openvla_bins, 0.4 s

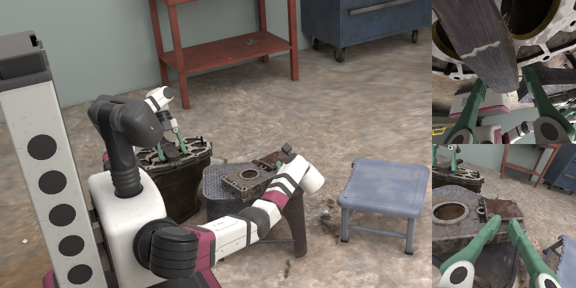R 218 68 1689, -22 -15 96, 96 -22 18, 14. L -158 35 1923, 27 96 1, 92 -26 28, 72. Camera 1178, -11 -88 -46

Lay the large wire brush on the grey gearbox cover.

129 134 131 128 128 128 35 128 135 135 128 129 128 161
